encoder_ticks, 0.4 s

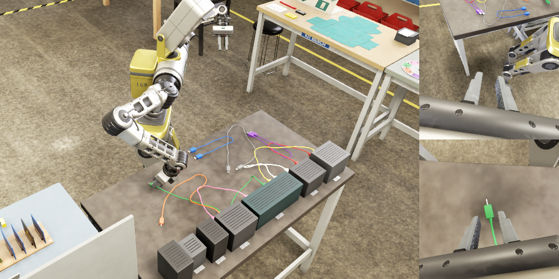R joints 63 121 -108 129 92 -75 -150, 50 -413 40, -45 22 -87, 44 90 0, 33. L joints 122 109 -106 94 127 -104 -83, 278 457 230, 13 -69 -71, -98 -18 -1, 26. Torso joints 450. Base. Camera 244 -1568 1289, 0 76 -65, 100 6 8
2769,3421,824,3520,3091,1190,341,33,3441,3288,839,3115,3491,868,1106,26,450,0,0,2048

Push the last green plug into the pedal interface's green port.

2773,3403,755,3514,3050,1244,355,33,3441,3287,840,3115,3491,867,1107,26,449,0,0,2048
